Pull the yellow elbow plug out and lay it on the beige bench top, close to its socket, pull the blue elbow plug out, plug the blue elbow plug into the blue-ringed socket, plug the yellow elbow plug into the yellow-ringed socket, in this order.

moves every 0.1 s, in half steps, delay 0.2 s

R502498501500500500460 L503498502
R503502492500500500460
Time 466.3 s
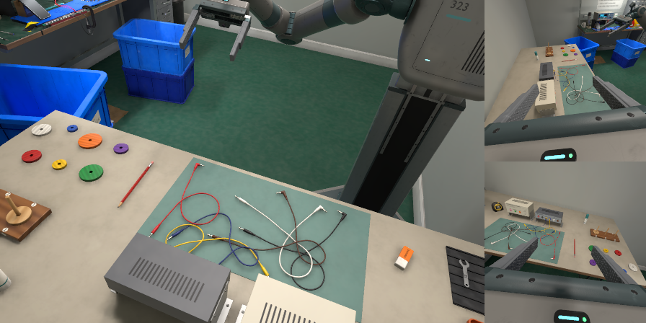C543 R482588444473543414404496528128e553605549 L582571298420542543543489590128e677596320

R502508480500500500460
R503518456503500499460
R503530429503502499460 L503498499
R503540407504502498474
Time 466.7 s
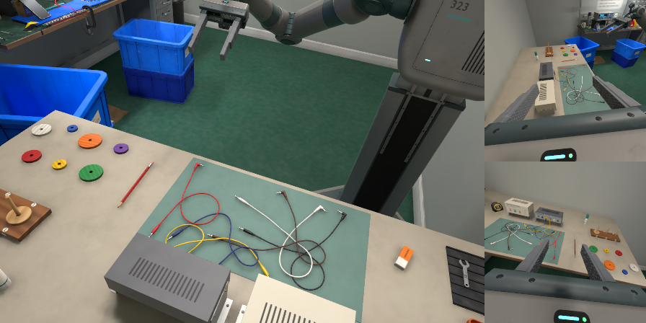C543 R482589442473543414404497528062e553606549 L582571298420542543543489590128e677597320

R502548392
R503550386504502498500
R503552383504504498500
R503552383504504498500
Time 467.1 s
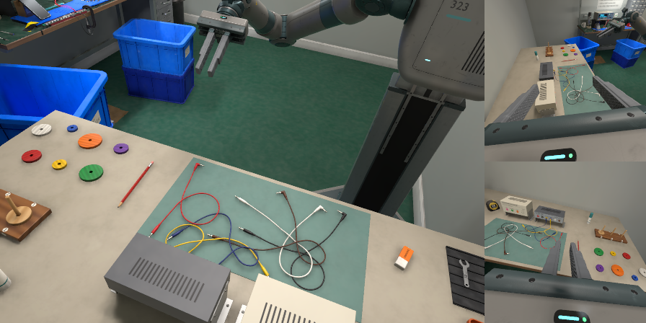C543 R481596426473545415404497529022e546607544 L582571298420542543543489590128e677596320

R503552383504504498500
R503552383
R503552383504502498500e432518412
R502552380504502498500e435520407
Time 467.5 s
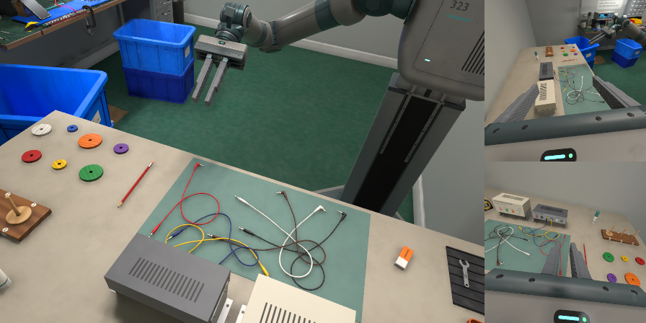C543 R481605407472548416405498530022e535609534 L582571298420542543543489590128e677596320

R502554380506504499500
R501554382506504499500
R503554383504504498500
R503552383504502498500
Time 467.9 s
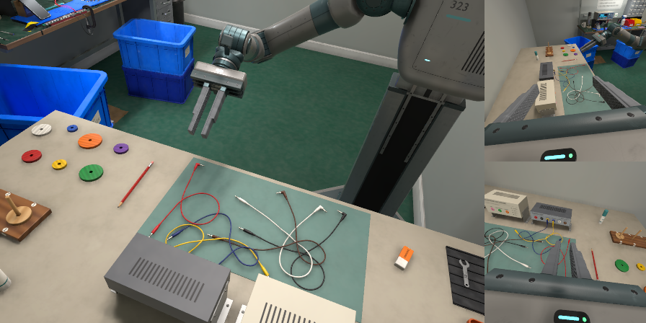C543 R481615387472550418405498532022e524613519 L582571298420542543543489590128e677596320

R504552381505502496500
R502552380
R504554379504502498500
R503552383504502498500
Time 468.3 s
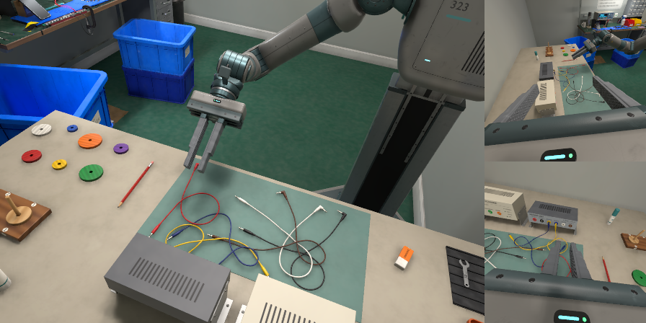C543 R481624367471553420406499533022e520620500 L582571298420542543543489590128e677596320

R504550389504502498500
R504540406504502498500
R504532427
R505518455
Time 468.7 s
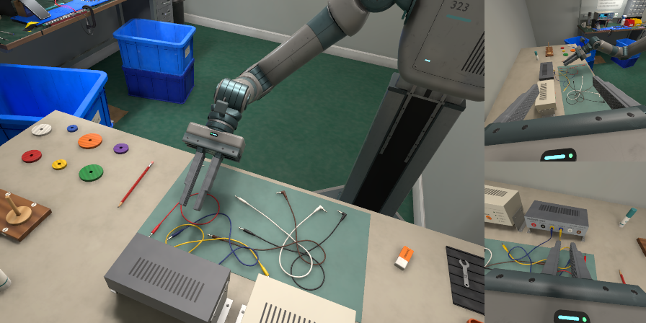C543 R481633348471555421406499534022e520626480 L582571298420542543543489590128e677596320

R504508476500502500500
hold
hold
hold
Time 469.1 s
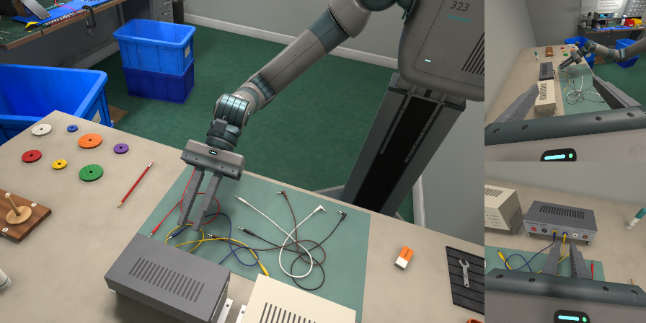C543 R481637340471556422406500535022e522629470 L582571298420542543543489590128e677597320

R502498501
hold
hold
R503496502
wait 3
R500504490
R494514477
R488526460501500498500
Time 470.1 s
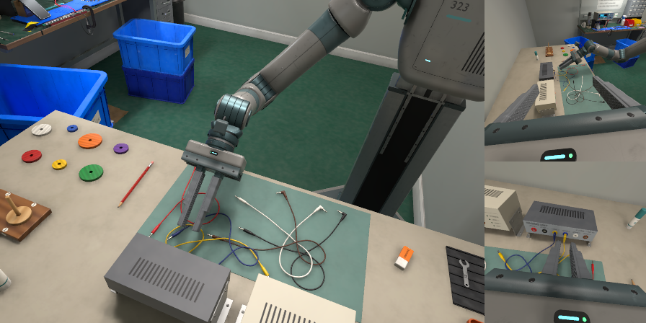C543 R481637340470556422406500535022e522629469 L582571298420542543543489590128e677597320

R487532452
R487528455
R491522464
R495512479
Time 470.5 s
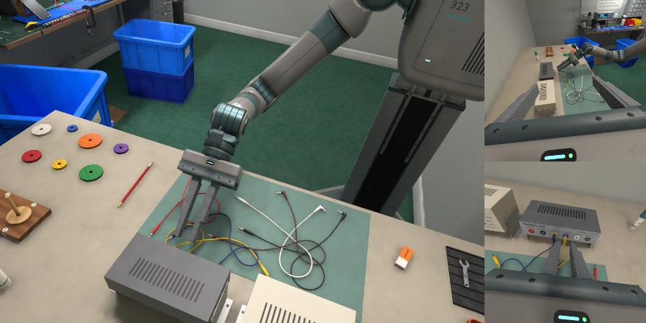C543 R480640336471556423406500535022e523629464 L582571298420542543543489590128e677597320

hold
hold
R502498501500500500478
hold
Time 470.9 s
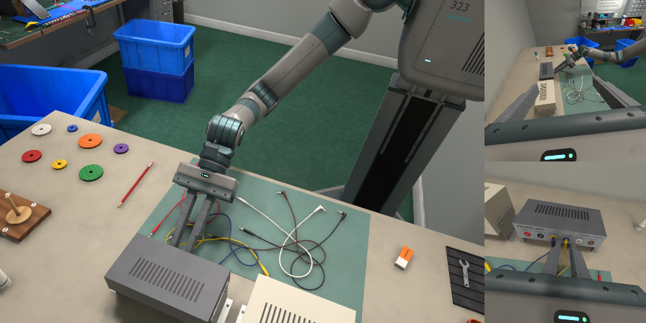C543 R478644330471556423406500535022e523630460 L582571298420542543543489590128e677597320

hold
hold
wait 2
R504498508
R505498513
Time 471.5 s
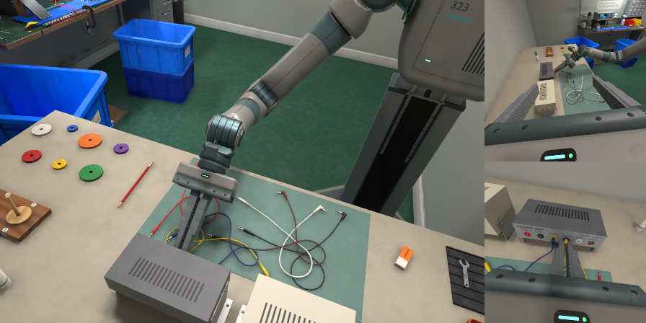C543 R478644330471556423406500535006e523630460 L582571298420542543543489590128e677597320

R510498521
R511498527
R512498528
R509498523
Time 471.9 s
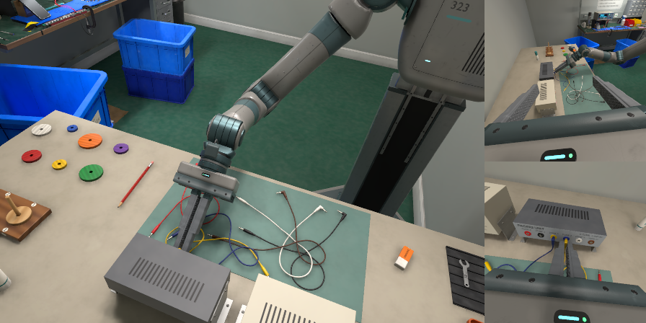C543 R478644331471556422406500535006e523630461 L582571298420542543543489590128e677597320

R499500516504502498500
R489504512509504497500
R479508512515508493500
R474510513520510492500
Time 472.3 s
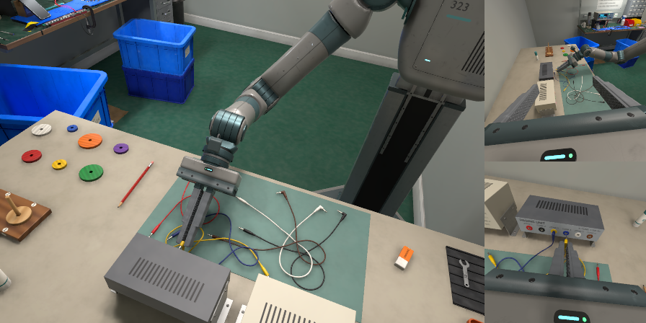C543 R479644335471557423407500536006e524630464 L582571298420542543543489590128e677597320

R472512512525512488500
R476514510529514486500
R481512504533516484500
R486508503536518483500
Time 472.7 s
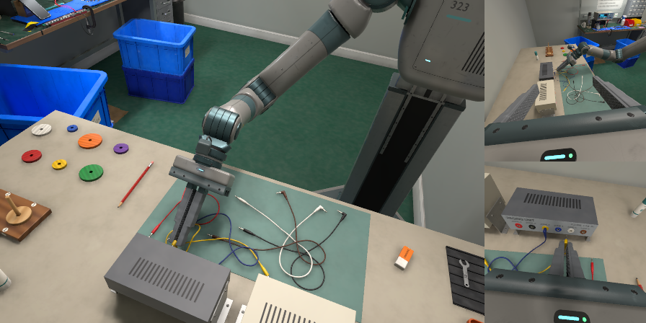C543 R475646337470567432409501541006e521628461 L582571298420542543543489590128e677597320

R490506500537518485500
R490506500537520485500
R492506502537520485500e476446411
R492506502537520485500e471434415
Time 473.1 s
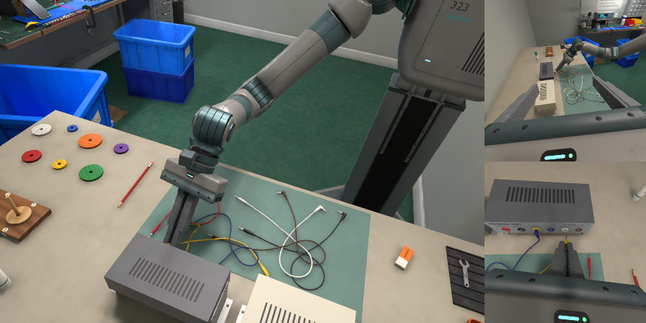C543 R472648337471582450413501550006e517622449 L582571298420542543543489590128e677597320

R492506502539518483500e469426418
R491504503536518483500e472422417
R493502503536518483500e478422419
R493502503532518486500e484424421
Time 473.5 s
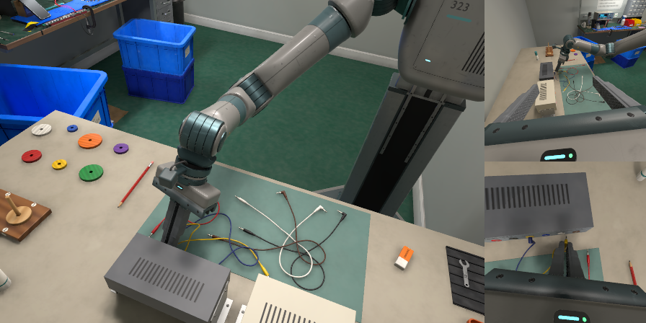C543 R470650336475593472419497559006e513613436 L582571298420542543543489590128e677597320

R496504502525514488500
R496506502517510493500e497456452
R499506502
hold
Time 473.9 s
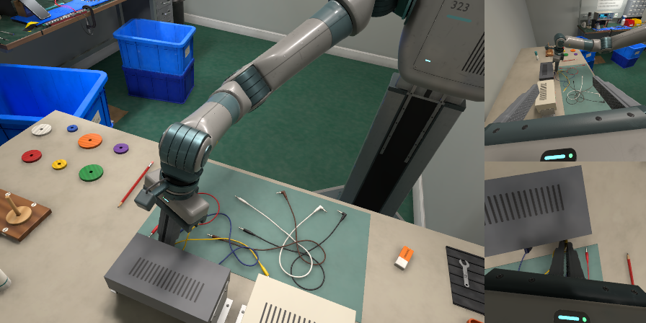C543 R469651336481598489424493565006e509601424 L582571298420542543543489590128e677597320

hold
hold
hold
hold
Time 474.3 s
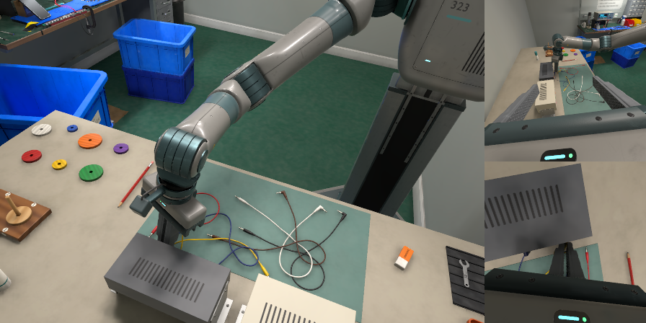C543 R469652336482598493426492566006e509598421 L582571298420542543543489590128e677597320

hold
R501498503500500500510
R501498503500500500508
hold
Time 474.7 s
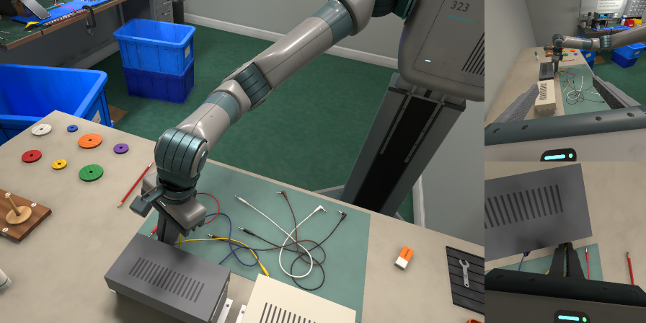C543 R469652336482598493426491566006e509598421 L582571298420542543543489590128e677597320

hold
hold
hold
R503494502
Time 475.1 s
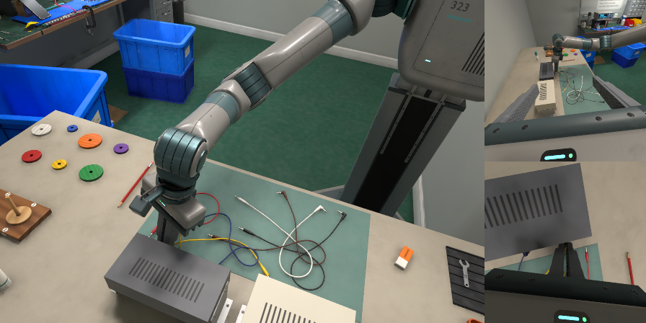C543 R469652337483598493426492566014e509598421 L582571298420542543543489590128e677597320

R507480505e488482499
R511468505499498502508e482478509
R518458505489494505500
R524462504482490509500
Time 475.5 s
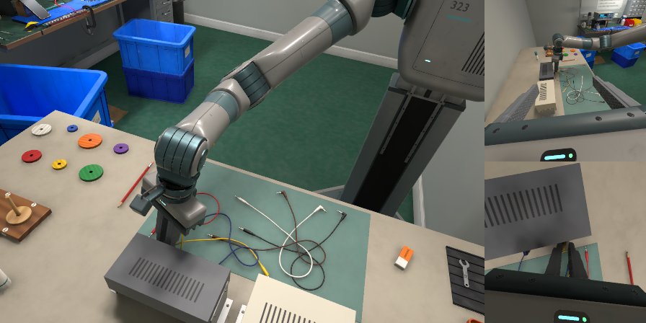C543 R469651337482598493426491566014e508598422 L582571298420542543543489590128e677597320

R529470500472486512500
R529480496468484514500
R531486494465482515500
R532488493463480515500
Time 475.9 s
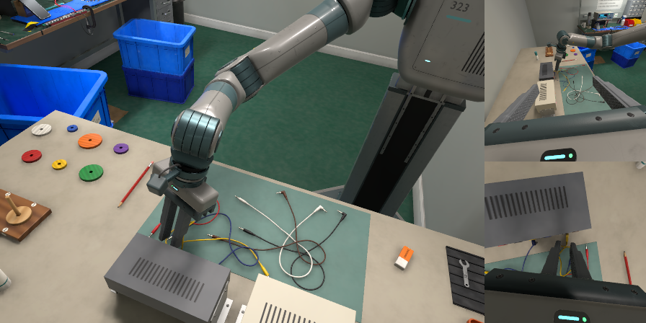C543 R472645337478596481422494563022e505598430 L582571298420542543543489590128e677597320

R532488493463480515500
R532486493461480517500
R532486493461480517500
R533486494461480517500
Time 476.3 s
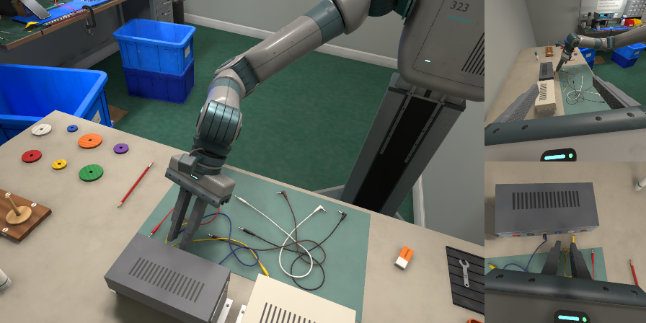C543 R476644336473588462417498556022e503604444 L582571298420542543543489590128e677597320

R535484492463480515500
R535484495464482517500
R533484494464482517500
R531486497468484514500
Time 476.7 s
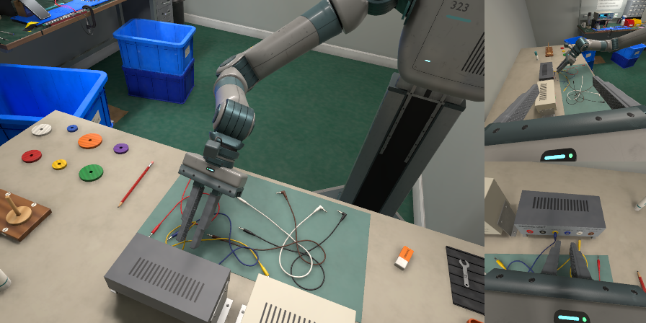C543 R482641334470573439411501545022e504609458 L582571298420542543543489590128e677597320

R526486498473486511500
R520488499480490508500
hold
hold
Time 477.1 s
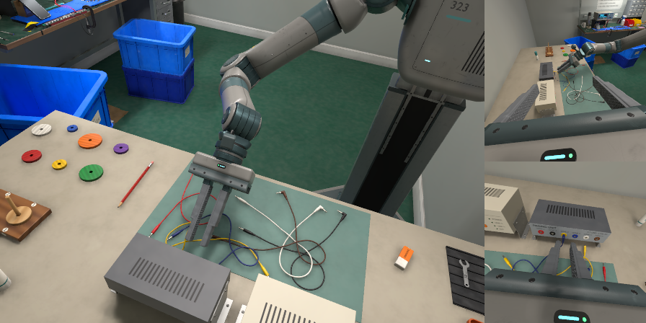C543 R486639334471559425407501537022e507613468 L582571298420542543543489590128e677597320

hold
hold
hold
hold
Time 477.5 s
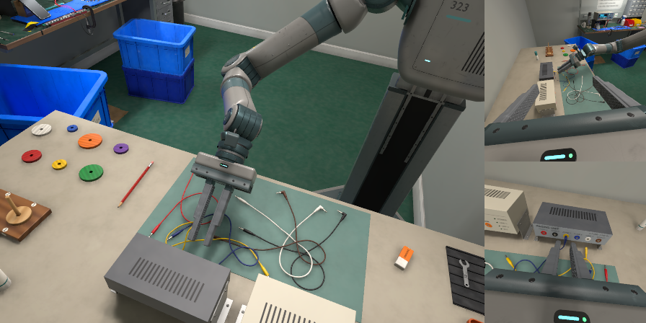C543 R487639334471556422406501535022e508614470 L582571298420542543543489590128e677597320

hold
hold
hold
hold
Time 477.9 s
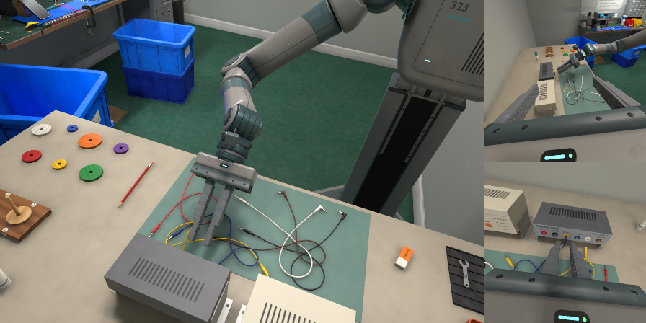C543 R487639334471556422406501535022e508614470 L582571298420542543543489590128e677597320

hold
hold
hold
hold
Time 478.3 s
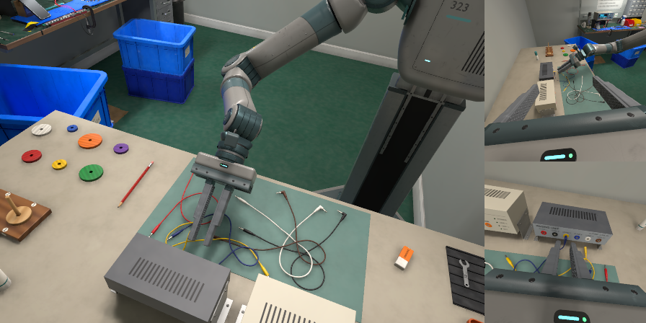C543 R487639334471556422406501535022e508614470 L582571298420542543543489590128e677597320

hold
hold
hold
hold
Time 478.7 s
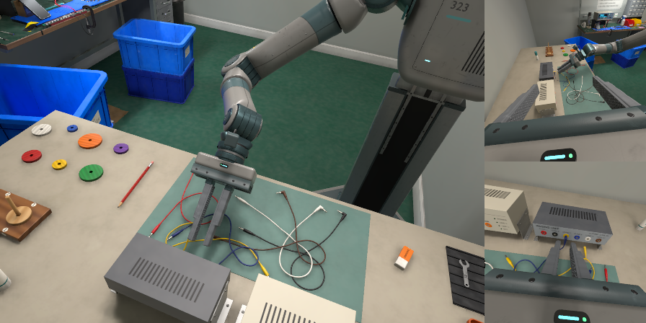C543 R487639334471556422406501535022e508614470 L582571298420542543543489590128e677597320

hold
hold
hold
hold
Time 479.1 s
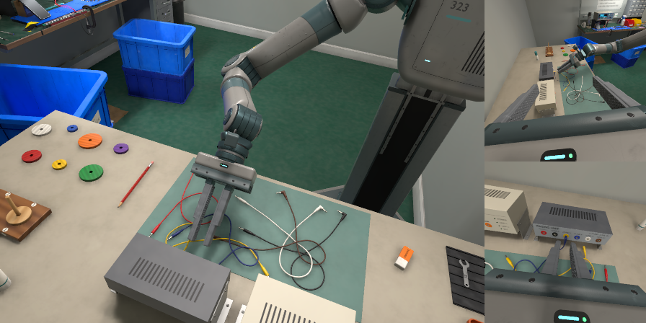C543 R487639334471556422406501535022e508614470 L582571298420542543543489590128e677597320

hold
hold
hold
hold
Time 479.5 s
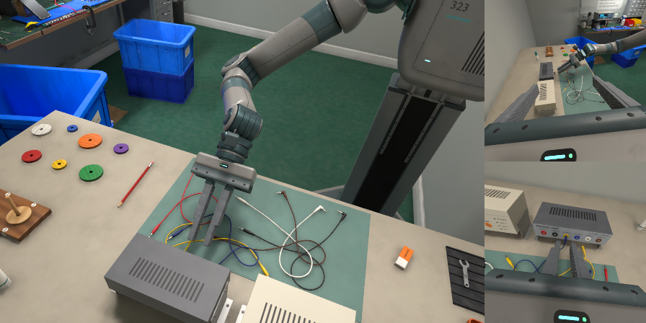C543 R487639334471556422406501535022e508614470 L582571298420542543543489590128e677597320

hold
hold
hold
hold
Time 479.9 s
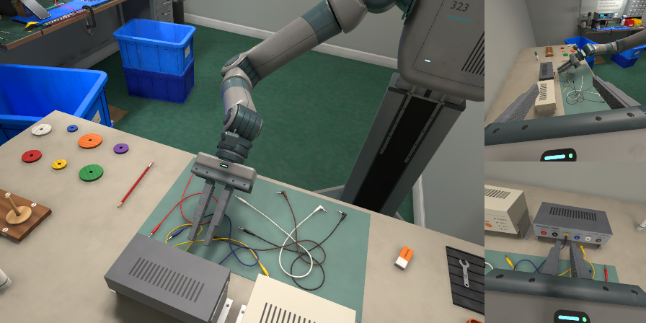C543 R487639334471556422406501535022e508614470 L582571298420542543543489590128e677597320

hold
hold
hold
hold
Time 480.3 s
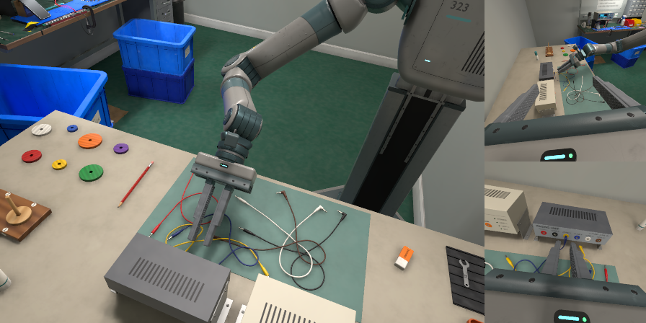C543 R487639334471556422406501535022e508614470 L582571298420542543543489590128e677597320

hold
hold
hold
hold
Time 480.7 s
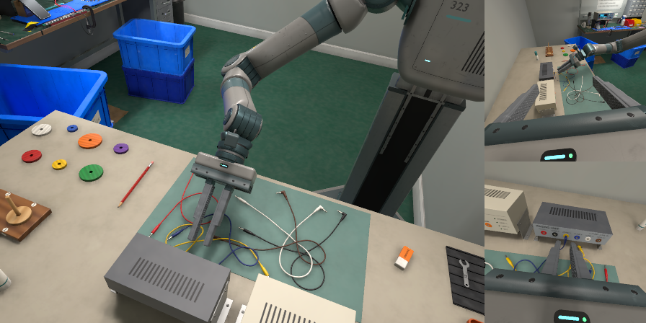C543 R487639334471556422406501535022e508614470 L582571298420542543543489590128e677597320

hold
hold
hold
hold
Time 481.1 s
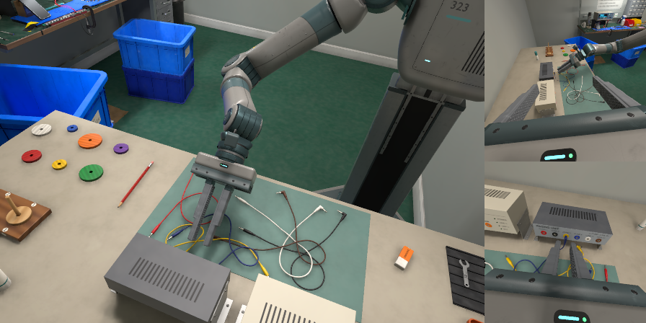C543 R487639334471556422406501535022e508614470 L582571298420542543543489590128e677597320

hold
hold
hold
hold
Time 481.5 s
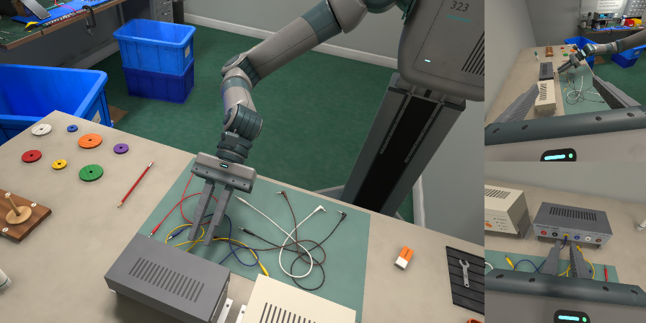C543 R487639334471556422406501535022e508614470 L582571298420542543543489590128e677597320

hold
hold
hold
hold
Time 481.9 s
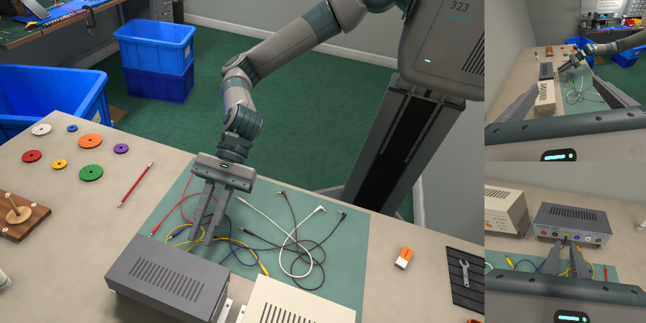C543 R487639334471556422406501535022e508614470 L582571298420542543543489590128e677597320

hold
hold
hold
hold
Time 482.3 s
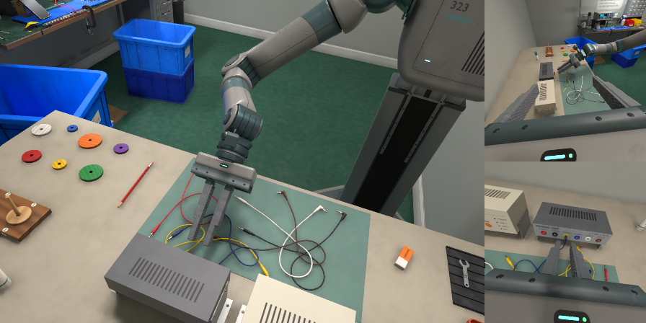C543 R487639334471556422406501535022e508614470 L582571298420542543543489590128e677597320

hold
hold
hold
hold
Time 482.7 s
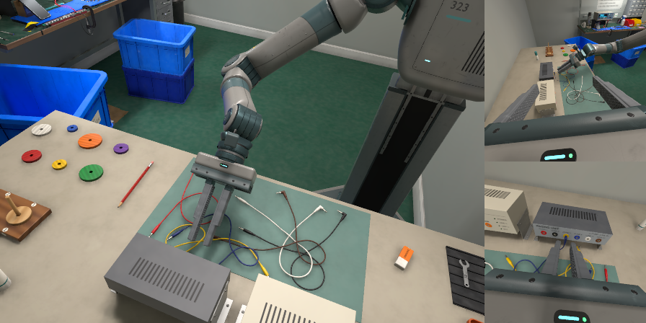C543 R487639334471556422406501535022e508614470 L582571298420542543543489590128e677597320

hold
hold
R501498498
R500502493
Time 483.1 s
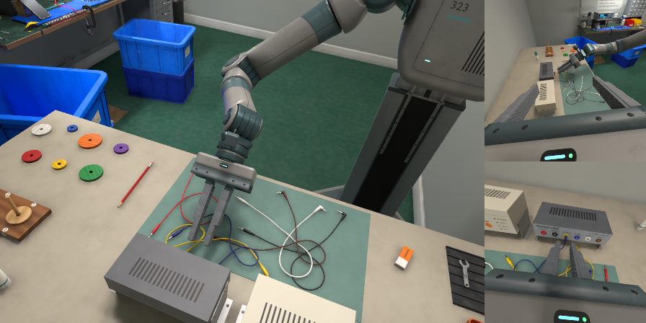C543 R487639334471556422406501535022e508614470 L582571298420542543543489590128e677597320

R496508485
R493514478
R492518473
R491518474
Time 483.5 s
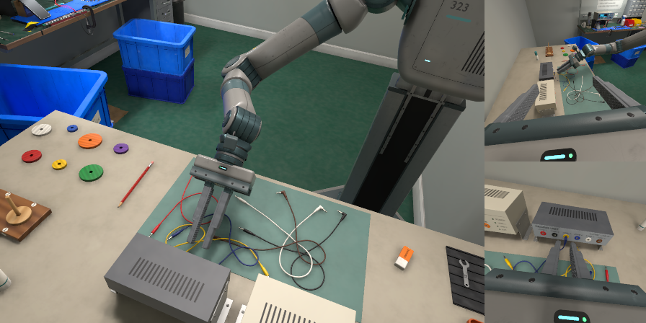C543 R487640332471556422406501535022e508615469 L582571298420542543543489590128e677597320

R494514477
R497508486
hold
hold
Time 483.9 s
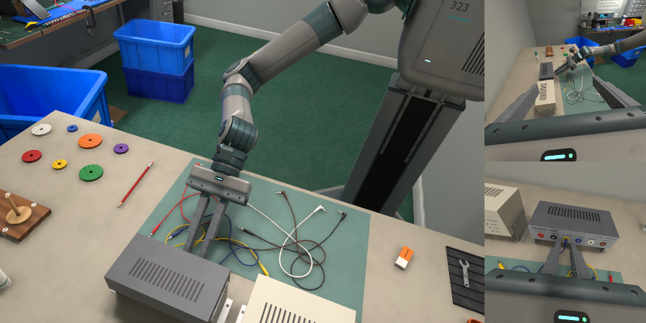C543 R485643328471556422406501535022e509616465 L582571298420542543543489590128e677597320

R502496501500500500478
hold
hold
hold
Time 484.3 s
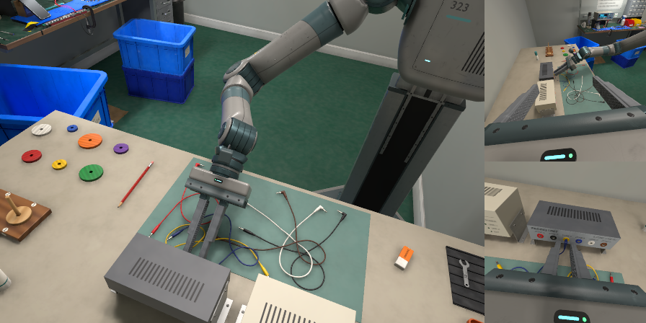C543 R485644327471556422406501535009e509616464 L582571298420542543543489590128e677597320

hold
hold
hold
hold
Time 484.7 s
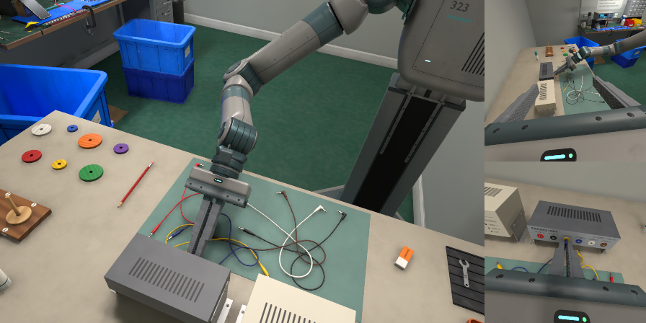C543 R485644327471556423406501535006e509616464 L582571298420542543543489590128e677597320

hold
R504496508
R505496513
R510496521
